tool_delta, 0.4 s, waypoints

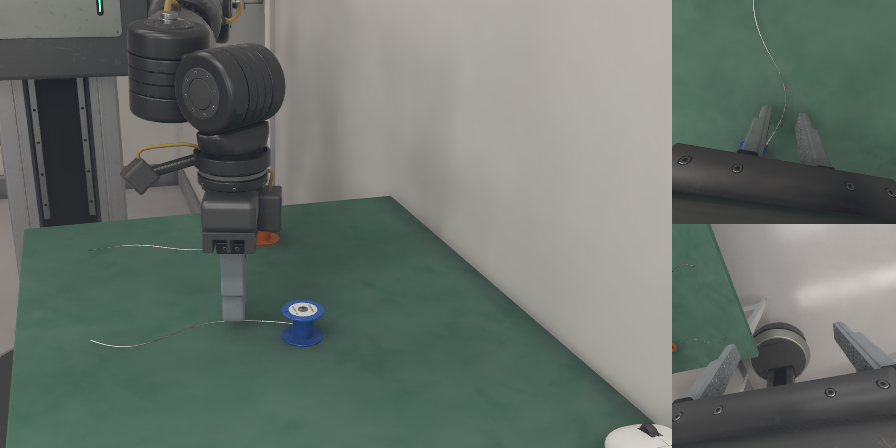R -452 105 676, 0 100 0, -95 0 -32, 110. L -88 353 674, 0 100 0, -4 0 100, 30. Camera 1138, 1 37 93, 100 -3 0

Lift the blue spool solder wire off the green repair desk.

R500500500 L500499504500500500500
